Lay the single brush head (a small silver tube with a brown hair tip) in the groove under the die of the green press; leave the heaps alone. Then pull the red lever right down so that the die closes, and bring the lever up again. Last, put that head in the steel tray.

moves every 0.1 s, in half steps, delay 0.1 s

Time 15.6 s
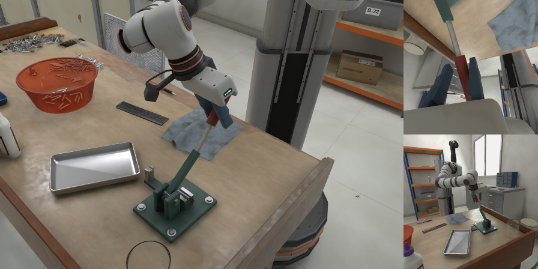C538 R513604392541591508444518581038e492564453

R503498497498500500462
hold
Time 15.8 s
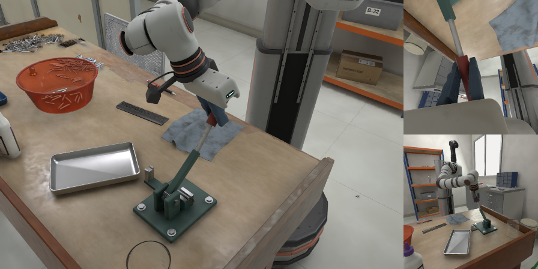C538 R513604391541591507444519581021e492565452

hold
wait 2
R506510507493502506500
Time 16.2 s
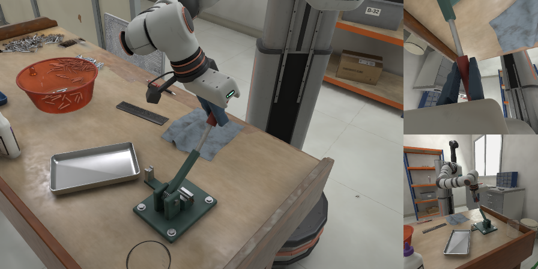C538 R513604391541591507444519581021e492565452

R511524514486502511500
R512536518479502517500
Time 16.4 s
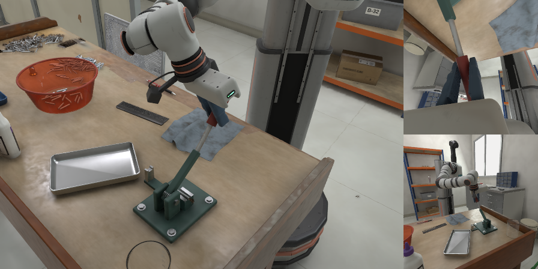C538 R514605392538592504443520580021e490563457

R515544519476502522500
R512550518475502524500
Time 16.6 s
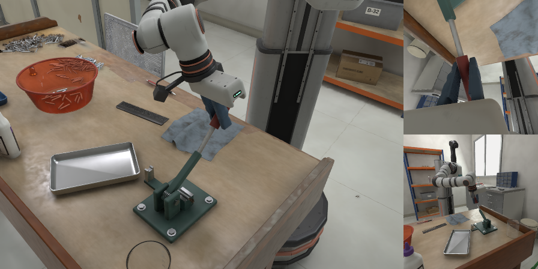C538 R516610394531595495442523578021e486557463

R512556518475502524500
R509562514473500527500
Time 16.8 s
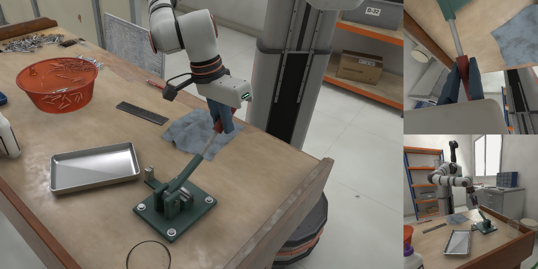C538 R518616396523596485440526576021e483550466

R507564513473500527500
R504556507476500522500
